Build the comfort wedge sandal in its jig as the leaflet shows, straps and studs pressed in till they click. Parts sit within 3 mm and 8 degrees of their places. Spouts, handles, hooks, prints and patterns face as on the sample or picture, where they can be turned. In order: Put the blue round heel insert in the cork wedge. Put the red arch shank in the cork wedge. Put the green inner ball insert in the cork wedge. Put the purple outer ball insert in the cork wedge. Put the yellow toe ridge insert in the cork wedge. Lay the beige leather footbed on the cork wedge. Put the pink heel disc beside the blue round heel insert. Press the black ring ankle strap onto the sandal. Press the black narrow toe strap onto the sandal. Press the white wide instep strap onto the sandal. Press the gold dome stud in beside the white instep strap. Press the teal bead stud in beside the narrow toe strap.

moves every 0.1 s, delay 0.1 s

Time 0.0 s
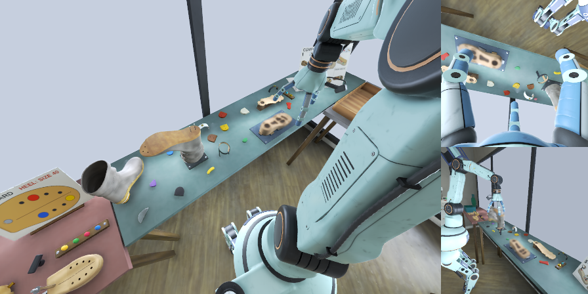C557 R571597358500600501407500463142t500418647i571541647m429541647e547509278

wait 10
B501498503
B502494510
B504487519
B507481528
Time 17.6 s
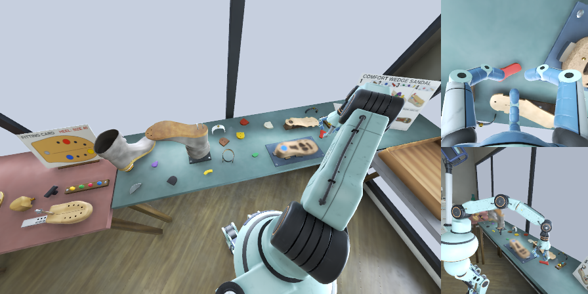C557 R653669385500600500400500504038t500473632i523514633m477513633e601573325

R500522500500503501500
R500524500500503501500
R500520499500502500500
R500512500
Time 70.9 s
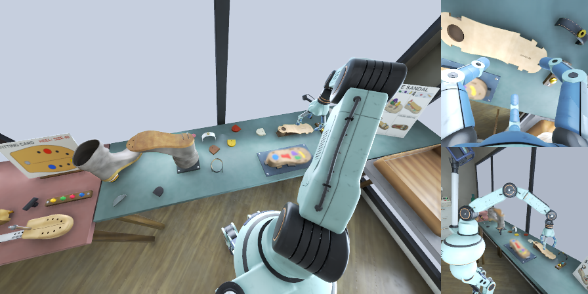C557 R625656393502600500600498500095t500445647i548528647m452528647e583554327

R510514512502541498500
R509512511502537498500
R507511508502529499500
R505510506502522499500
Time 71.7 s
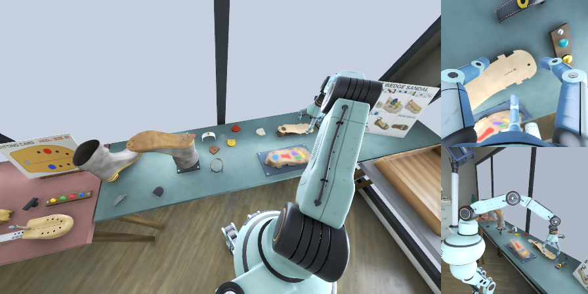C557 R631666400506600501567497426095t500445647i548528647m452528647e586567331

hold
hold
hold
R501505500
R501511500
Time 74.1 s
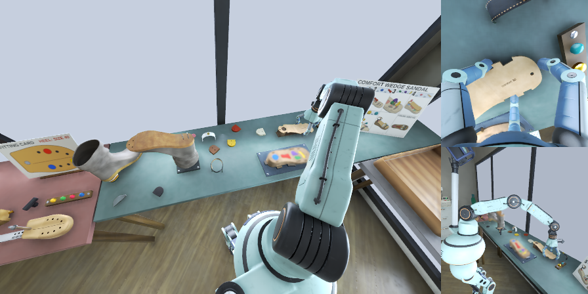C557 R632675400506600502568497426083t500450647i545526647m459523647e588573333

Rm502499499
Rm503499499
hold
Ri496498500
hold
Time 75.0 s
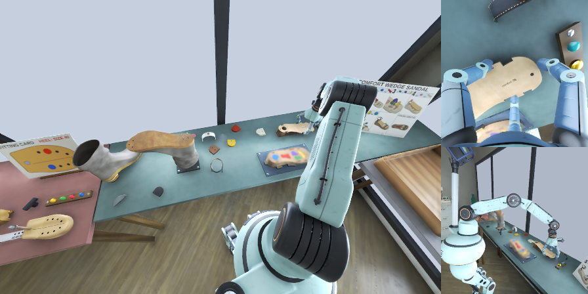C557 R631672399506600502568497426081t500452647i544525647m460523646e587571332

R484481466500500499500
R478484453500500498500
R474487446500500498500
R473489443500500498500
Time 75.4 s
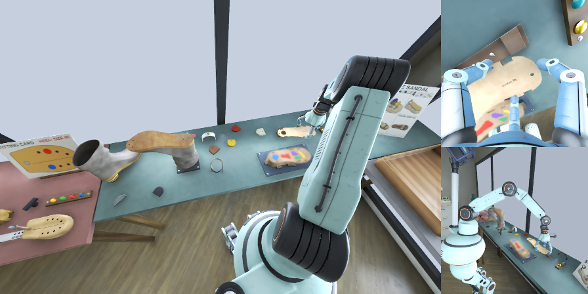C557 R623665383509600503567496426081t500452647i544525647m460523646e581551326

R473491443500500499500
R475493447500500499500
R479497454
R484503464499500499500
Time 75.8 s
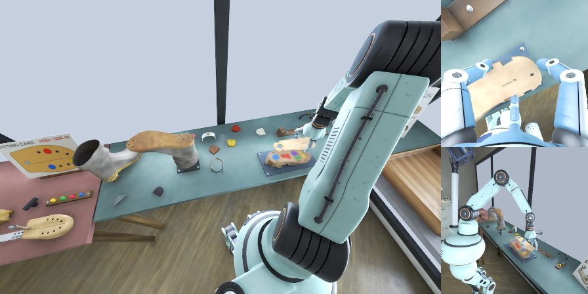C557 R612661359512599504567495426081t500452647i543525647m460524646e573533314

R490507477
R495510490
R499508498i497499500m503498500
R500504499
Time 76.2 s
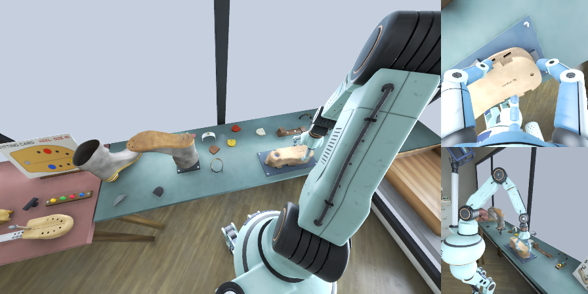C557 R608665351513599504567494426081t500452647i543525647m460524646e571530311

hold
hold
hold
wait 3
R501505500500501501500
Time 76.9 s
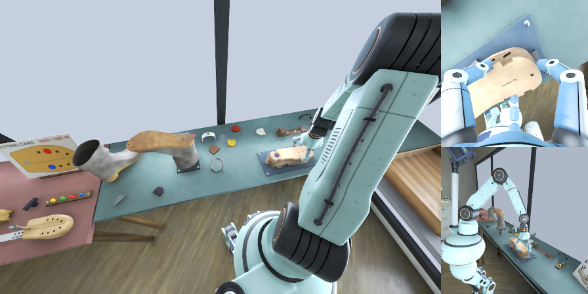C557 R608665351513599504567494426081t500452647i543526647m460523647e571530311

R501509499
R501509499500501501500
R500507500
hold
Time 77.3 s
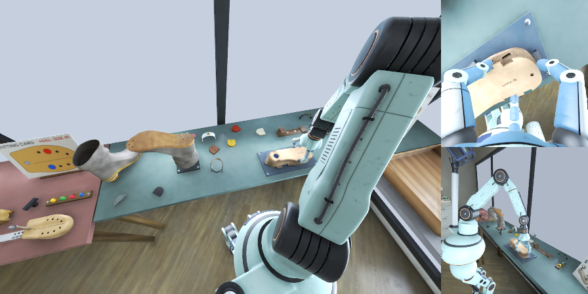C557 R609668351512599503566495425081t500452647i543526647m460523647e573532313

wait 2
R500501500t500501500i499499500m501499500
Rt500499500i500500501m500500501
Rt500498500i502501500m498501500
Rt500496500i504502500m496502500
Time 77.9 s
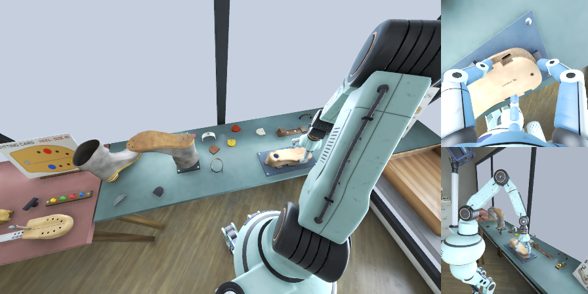C557 R609669351511599503566495425082t500451647i544526647m460523647e573533313

Rt500495500i504503500m495503500
Ri502502500
Rt500497500i500500499m495503500
Ri499499500m495503501
Rm495503500
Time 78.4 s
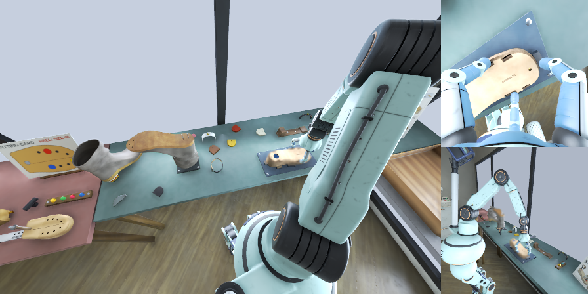C557 R609669351511599503566495425089t500446647i547528647m458525646e573533313

Rm495503500
Rm495503500
Rm495502501
hold
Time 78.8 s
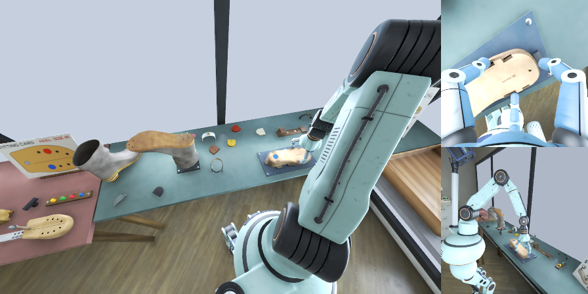C557 R609669351511599503566495425091t500445647i546527647m455526646e573533313

hold
R498494500t500511499i491494498m509494496
R493487500500498500500t500512498m510494496
R479482504499492500500t500511496i490494495m510494495
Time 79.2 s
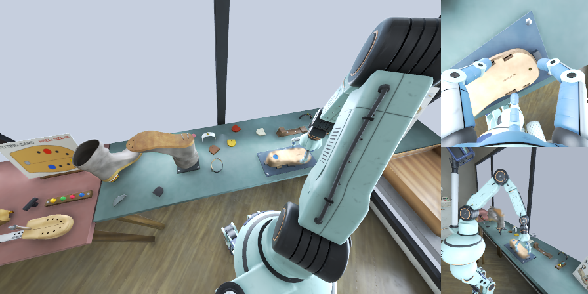C557 R607666351511599503567495426076t500454646i540523646m461523644e571531312

R463481508498486500500t500510492i488493488m513492489
R452484512498482500500t500511489i489493488m511493490
R446488513497479501500t500513490i490494491m509495492
R443492514497477501500i497498497m502499497
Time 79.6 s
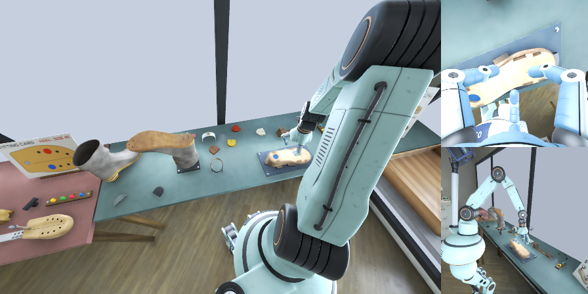C557 R591660355511599503581493442048t500466637i528516635m473515634e563526310

R448494513498479501500i497498499m502499499
R467497508499487501500t500501502i497498499m503498499
R489499503499495501500t500499503i489494495m511494495
R500500501t500497501i499500500m501500500
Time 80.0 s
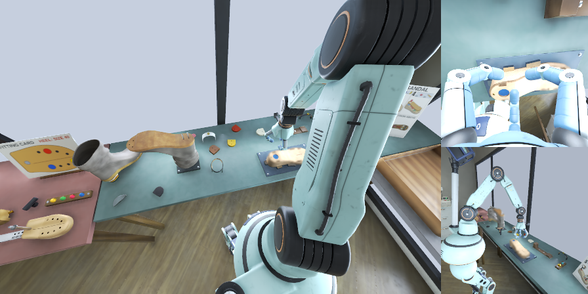C557 R573658359510599502593492465038t500472634i523513632m477513632e553525309

Rt500501497
Rt500502497
hold
R496500501500498500500
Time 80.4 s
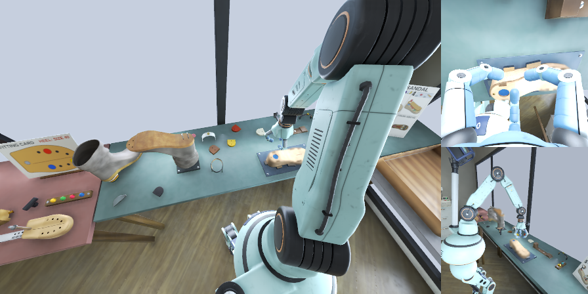C557 R573658359509600502593492465037t500473633i523513632m477513632e553525309

R477499506499490501500
R455497512498481501500
R444496515498477501500
R443496515498477501500
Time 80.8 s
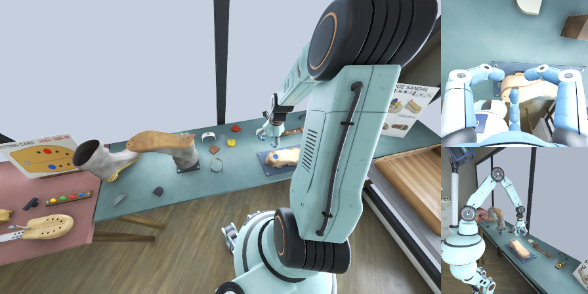C557 R560657363508600502598492483038t500473632i523513633m477514632e548525310

R444497514498476502500
R444498515498476502500
R443498515498476502500
R443498515499476502500
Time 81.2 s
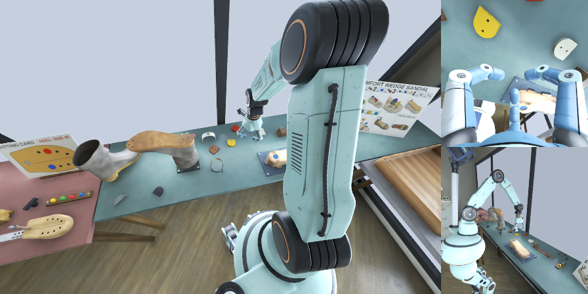C557 R535656369506600501598493520038t500473632i523513633m477514632e538527312

R444497515499476502500
R445498515499476502500
R444499515499476502500
R444501515499477502500
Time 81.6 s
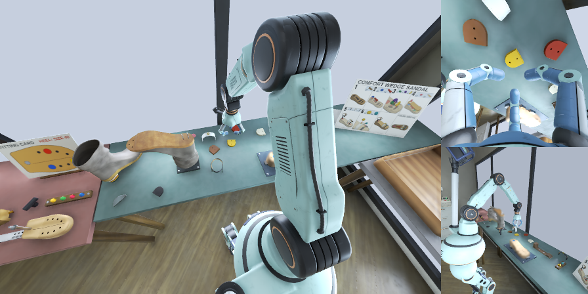C557 R507654377504600501582496557038t500473632i523513633m477514632e525533315

R443503514499477501500
R444505514499477501500
R444509514499478502500
R445513513499480502500
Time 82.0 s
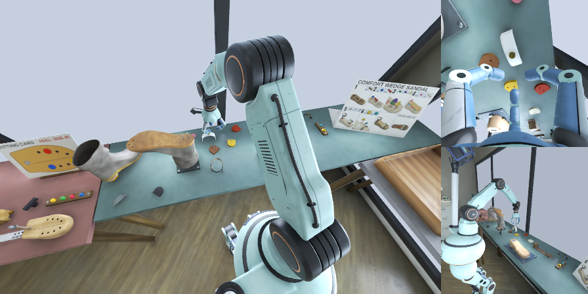C557 R486656382503600500561498579038t500473632i523513633m477514632e516540319

R448518512500482502500
R454520510500484502500
R464519508500488501500
R472517506500491501500
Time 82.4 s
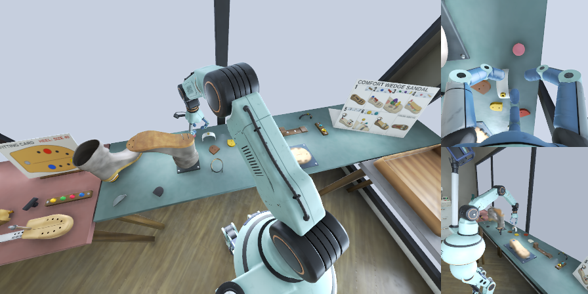C557 R464664387501600500538500592038t500473632i523513633m477514632e505555324

R483513504501494501500
R492509502501497501500
R498505501
hold
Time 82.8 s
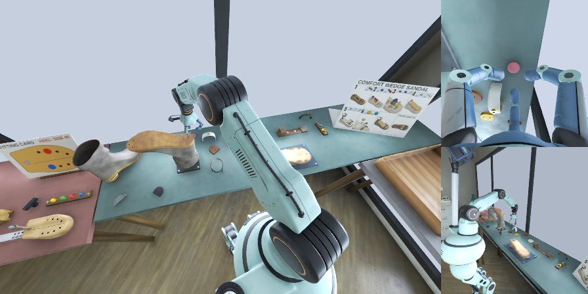C557 R458669388500600500531500595038t500473632i523513633m477514632e500564325

hold
hold
hold
R500508500
R501516499
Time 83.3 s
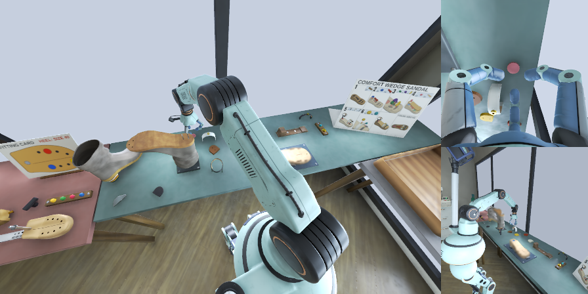C557 R458669389500600500531500595038t500473632i523513633m477514632e500564326

R501523499
R501525500500500501500
R501521500
R501513499
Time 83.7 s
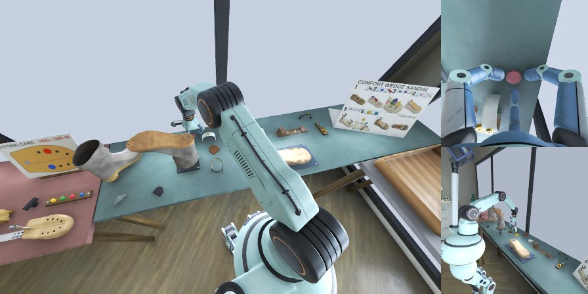C557 R458679388500600500531500595038t500473632i523513633m477514632e499569327

R500506499
hold
hold
R500501499t500506501i497498501m503498501
R500498499
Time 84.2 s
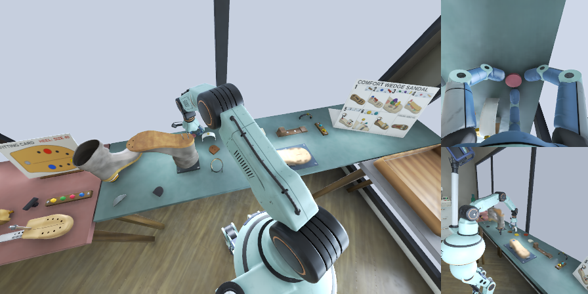C557 R458680388499600501531500595037t500474632i523514632m477514632e499570328

Ri496498500m503497500
R500499500t500503500i496497500m504497500
Rt500503500i496497500m504497500
Ri496497500m504498500
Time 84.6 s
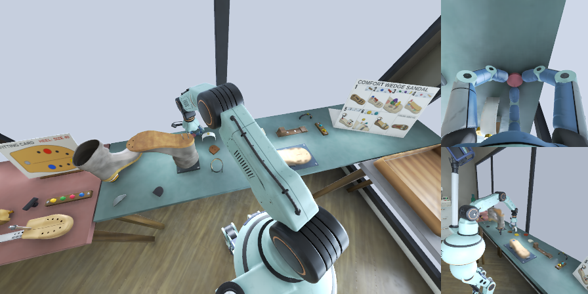C557 R458680388499600500531500595026t500480633i518511633m481511632e499570328

Rt500503500i496498500m504498500
Rt500500499i498499499m502499499
Rt500500498i498499498m502499498
hold
hold
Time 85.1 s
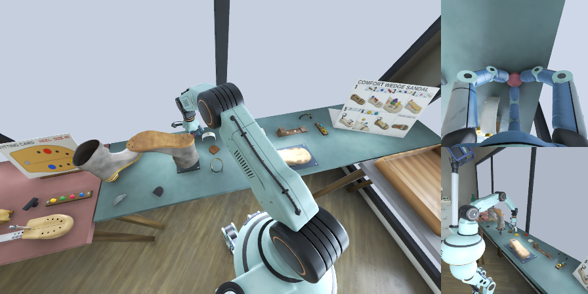C557 R458680388499600500531500595023t500481633i517510633m483509633e499570328

hold
R501493500t500501500
R504483500
R513472500500501500500i498499499
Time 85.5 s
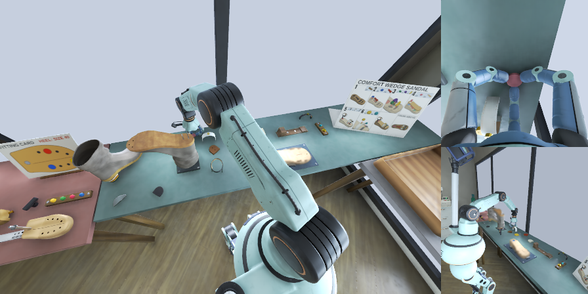C557 R459678388499600500531500595021t500481632i516509632m484509632e500567327

R524464499500503500500t500501500m501500500
R536463495500504500500t500504501i497499501m503499501
R544469490499503499500i497498501
R552478483499502499500t500504500i497498501m503498501
